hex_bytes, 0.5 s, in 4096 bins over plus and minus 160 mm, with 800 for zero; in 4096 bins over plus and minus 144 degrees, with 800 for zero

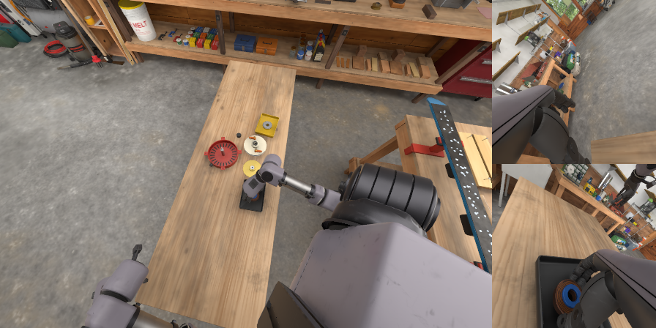R 37 812 198, 0 100 0, -76 0 -65, 54, tips 15 11 125, 23 80 126, 5 80 125, -12 43 56, -28 40 51. L -406 672 -144, -4 97 -23, 97 9 21, 96, tips 15 12 123, 26 -105 124, 5 -106 125, -16 -106 122, -40 -102 103. Base. Camera 831, 0 91 41, 100 0 0

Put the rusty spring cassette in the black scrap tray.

8087F97268008008004F680379E80180F85A8058008648027FE7F08377FD7F2834800800800800800800000800800800800800800800800800800800800800800800800800800
